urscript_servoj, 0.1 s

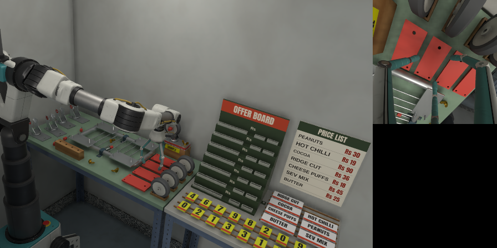R joints 47 82 -65 88 -95 71 6, 422 -519 48, -1 0 -100, -100 0 1, 94, tips 0 -54 199, 46 27 199, -46 27 199. Torso joints 421. Base. Camera -736 -1220 981, 81 38 -45, 49 -86 13
servoj([0.8171, 1.4304, -1.1431, 1.5343, -1.6657, 1.2442, 0.0966])
rq_move(117)
set_thumb([0.000, -0.054, 0.199])
set_index([0.046, 0.027, 0.199])
set_middle([-0.046, 0.027, 0.199])
set_torso([0.421])
set_base([0.000, 0.000, 0.0000])

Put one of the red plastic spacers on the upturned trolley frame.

servoj([0.7867, 1.4248, -1.1184, 1.5294, -1.6735, 1.2346, 0.0971])
set_index([0.047, 0.027, 0.199])
set_middle([-0.047, 0.027, 0.199])
